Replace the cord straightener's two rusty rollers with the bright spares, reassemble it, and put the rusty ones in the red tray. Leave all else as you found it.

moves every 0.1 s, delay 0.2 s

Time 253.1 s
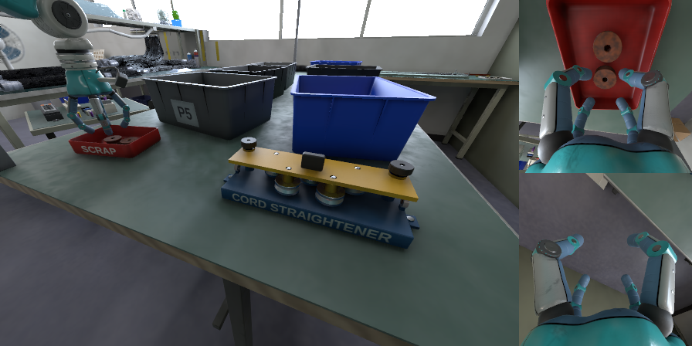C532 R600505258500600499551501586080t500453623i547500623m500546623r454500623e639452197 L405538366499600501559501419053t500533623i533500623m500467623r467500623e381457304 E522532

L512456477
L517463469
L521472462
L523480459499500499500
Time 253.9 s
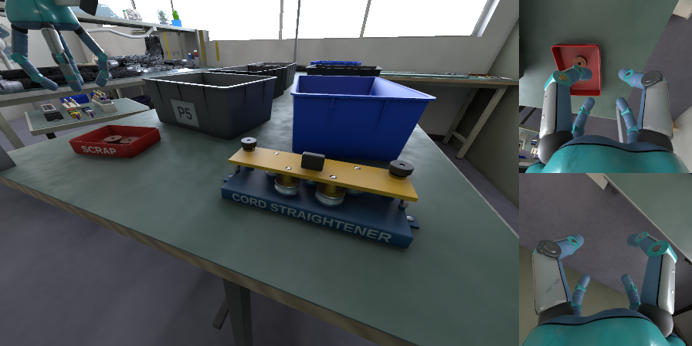C532 R600505258500600499551501586080t500453623i547500623m500546623r454500623e639452197 L419512342499600501559501419053t500533623i533500623m500467623r467500623e371447289 E522532

L506499489
hold
hold
hold
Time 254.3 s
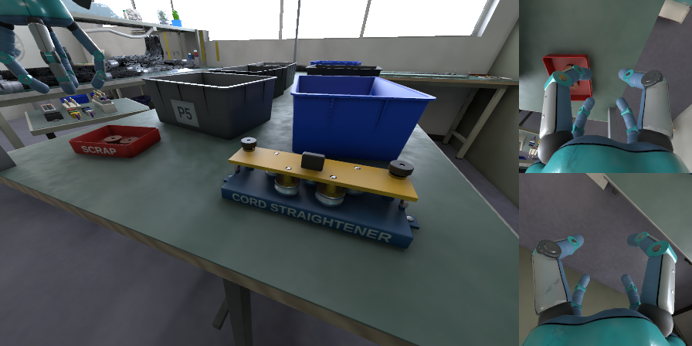C532 R600505258500600500551501586080t500453623i547500623m500546623r454500623e639452197 L423512334499600501559501419053t500533623i533500623m500467623r467500623e370446286 E522532

hold
hold
hold
hold
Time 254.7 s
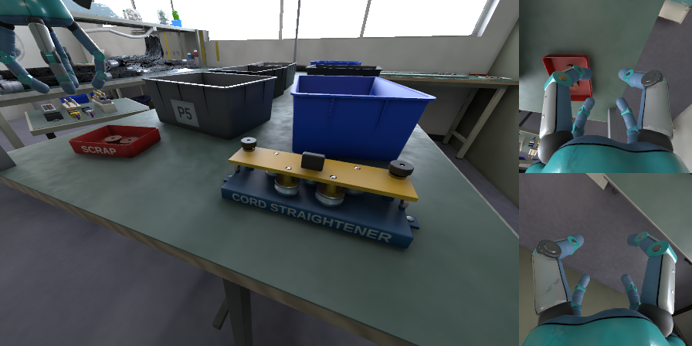C532 R600505258500600500551500586080t500453623i547500623m500546623r454500623e639452197 L423512334499600501559501419053t500533623i533500623m500467623r467500623e370446286 E522532

hold
hold
hold
hold
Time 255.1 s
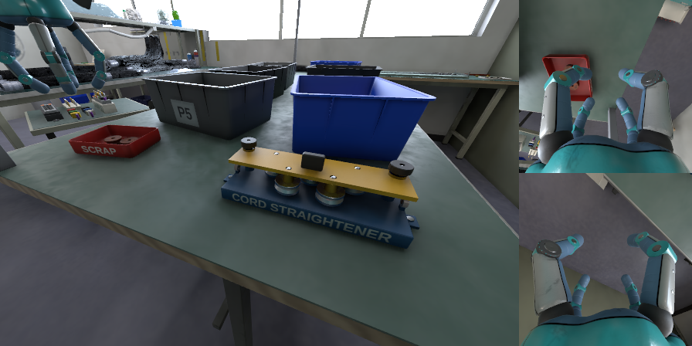C532 R600505258500600500551500586080t500453623i547500623m500546623r454500623e639452197 L423512334499600501559501419053t500533623i533500623m500467623r467500623e370446286 E522532

done
